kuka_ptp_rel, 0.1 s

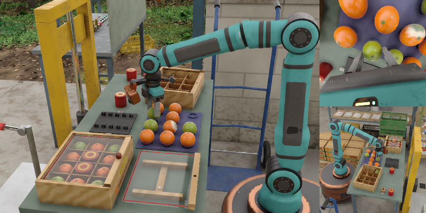R joints 1 -2 112 0 69 -45, 621 -6 864, 0 0 -100, -70 72 0, 55. Base. Camera 225 1265 1570, 25 -85 -46, -96 -27 -2

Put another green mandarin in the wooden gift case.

PTP_REL {A1 0.42, A2 -0.38, A3 -1.93, A4 0.00, A5 2.32, A6 -0.42}
GRIP(51.7)
